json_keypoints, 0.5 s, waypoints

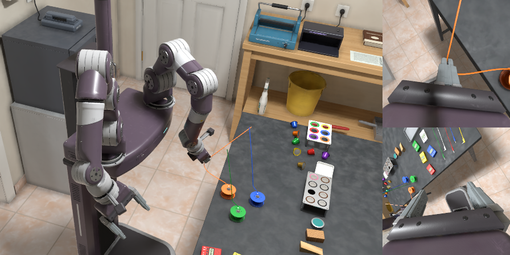R 289 -397 1106, 43 27 -86, -24 -88 -40, 94. L 276 230 851, 19 54 -82, 83 -53 -16, 2. Base. Camera 722 -1111 2082, -29 74 -60, 90 42 8
{"right": {"points": [236.9, -429.6, 1209.7, 302.9, -347.0, 1129.3, 275.0, -447.7, 1083.7]}, "left": {"points": [253.2, 165.1, 949.8, 285.2, 224.0, 849.7, 267.0, 235.8, 853.2]}, "base": [0.0, 0.0, 0.000]}

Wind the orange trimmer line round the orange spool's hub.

{"right": {"points": [236.8, -430.1, 1209.7, 302.7, -347.3, 1129.4, 274.9, -448.0, 1083.7]}, "left": {"points": [247.0, 40.2, 950.4, 278.2, 98.2, 849.3, 257.5, 111.5, 853.7]}, "base": [0.0, -0.1, 0.000]}
